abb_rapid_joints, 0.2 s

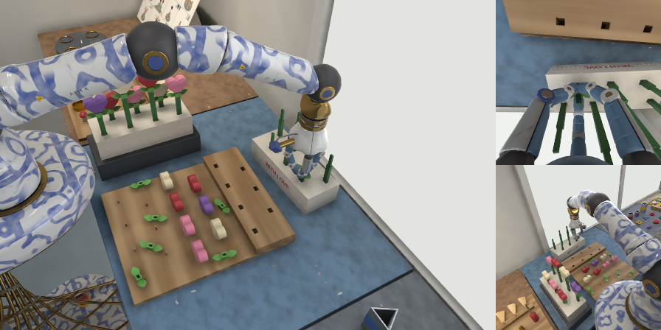R joints 18 68 -6 45 7 69 -80, 653 -209 98, -3 3 -100, 54 84 1, 8, tips 0 -7 147, 6 3 147, -18 11 148. Torso joints 588. Base. Camera 162 -695 792, 40 58 -71, 84 -54 4
MoveAbsJ [17.6,68.0,-6.0,45.2,7.1,69.1,-80.0], vmax, fine, tool0;
g_MoveTo 7.8;
Set_thumb [0.0,-7.2,147.0];
Set_index [6.5,3.2,146.8];
Set_middle [-18.0,11.2,147.6];
Set_torso [588.3];
Set_base [0.0,0.0,0.0];

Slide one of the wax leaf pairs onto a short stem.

MoveAbsJ [17.6,68.1,-6.0,45.1,7.1,69.1,-80.0], vmax, fine, tool0;
g_MoveTo 10.3;
Set_thumb [0.0,-9.3,147.0];
Set_index [7.1,4.1,146.4];
Set_middle [-20.1,11.2,147.6];
Set_base [0.0,-0.1,0.0];
